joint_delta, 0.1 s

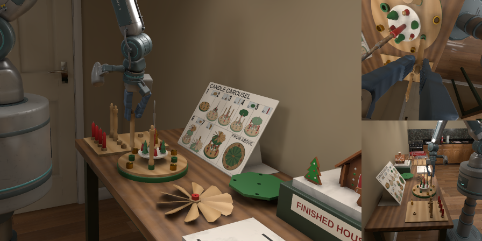R joints 21 31 130 45 26 -133, 434 -70 177, 10 29 -95, -94 34 0, 16. Torso joints 375. Base. Camera -234 -1080 481, 64 72 -25, 75 -66 5

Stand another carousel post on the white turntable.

R496521501537484463493 B500500500
